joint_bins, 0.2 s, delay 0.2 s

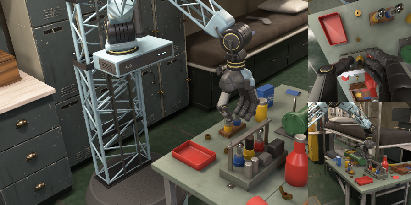R joints 27 44 34 91 -29 54 -59, 789 -51 182, 0 0 -100, 25 97 0, 31, tips 0 -28 176, 30 26 178, 0 26 178, -30 25 178. Torso joints 575. Camera 1500 -961 826, -70 55 -45, 65 76 -9

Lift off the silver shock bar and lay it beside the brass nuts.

118 129 115 118 139 131 174 52 128 128 128 128 128 128 128 128 128 128 128 128 128
